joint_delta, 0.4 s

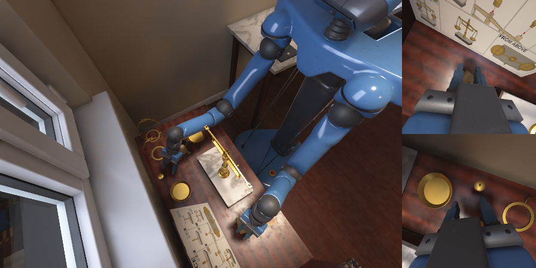R joints -9 45 67 11 -83 -19, 759 -62 66, 43 26 -86, 50 -86 0, 49. L joints 16 24 110 0 -104 0, 604 369 94, 48 15 -86, 28 -96 -1, 27. Torso joints 524. Base. Camera 726 346 1054, -18 -45 -88, -87 48 -6

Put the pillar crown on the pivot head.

R500522446452579595500 L500500499500501500500
